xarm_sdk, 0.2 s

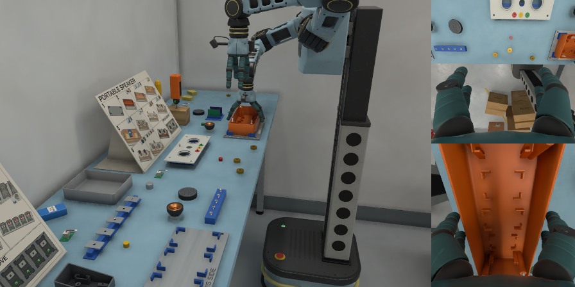R 335 -48 42, 0 -1 -100, 100 0 0, 112, tips 19 -76 125, 19 75 126, -19 76 126, -19 -76 126. L 305 361 313, 0 0 -100, 0 -100 0, 112, tips 19 66 131, 19 -66 131, -19 -66 131, -19 66 131. Base. Camera 107 1561 597, 20 -90 -39, -98 -22 -1
right.set_servo_cartesian([335.0, -48.2, 42.5, 180.0, 0.3, 90.0])
right.set_gripper_position(850)
right.move_thumb(18.6, -75.6, 125.3)
right.move_index(18.6, 75.2, 126.1)
right.move_middle(-18.6, 75.6, 125.7)
right.move_ring(-18.6, -75.5, 125.9)
left.set_servo_cartesian([305.1, 361.4, 312.9, 179.9, 0.1, 0.0])
left.set_gripper_position(850)
left.move_thumb(18.6, 66.1, 131.0)
left.move_index(18.6, -66.1, 131.0)
left.move_middle(-18.6, -66.1, 131.0)
left.move_ring(-18.6, 66.1, 131.0)
base.move(0.0, 0.0, 0.0)

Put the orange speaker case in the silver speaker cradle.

right.set_servo_cartesian([334.8, -48.2, 42.6, 179.9, 0.3, 90.0])
right.move_thumb(18.6, -76.2, 124.6)
right.move_index(18.6, 76.2, 125.1)
right.move_middle(-18.6, 76.6, 124.7)
right.move_ring(-18.6, -76.5, 124.9)
left.set_servo_cartesian([305.0, 361.3, 313.1, 180.0, 0.0, 0.0])
base.move(-0.1, 0.1, 0.0)
